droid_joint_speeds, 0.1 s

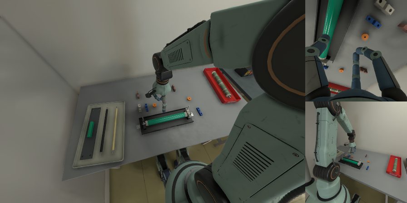R joints -10 3 116 -2 49 13, 373 65 104, 0 0 -100, 100 -2 0, 45, tips 0 -76 146, 7 4 146, -7 4 146. Torso joints 153. Base. Head -14 56. Camera 51 193 591, 54 -14 -83, -24 -97 0

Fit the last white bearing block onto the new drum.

[-0.45, 0.41, -0.41, -0.11, 0.03, 0.52, 0.70, 0.000, 0.000, 0.000, 0.000, 0.000, 0.000, 0.000, 0.000, 0.000, 0.000, 0.000, 0.000, 0.00, 0.00, 0.00]
